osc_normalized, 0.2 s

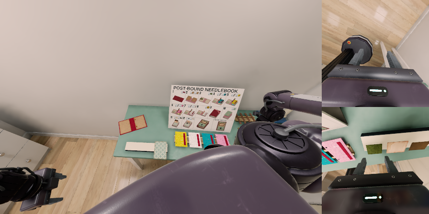R 71 -601 870, -26 21 -94, -63 -78 0, 55. L 330 329 919, 0 0 -100, 99 -15 0, 70. Base. Head -29 52. Camera 119 -37 1485, 54 -30 -79, -48 -88 0

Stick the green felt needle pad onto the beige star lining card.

[0.002, 0.008, 0.000, 0.000, 0.000, 0.000, 0.01, 0.000, 0.000, 0.000, 0.000, 0.000, 0.000, -0.27, 0.000, 0.000, 0.000, 0.000, 0.000]
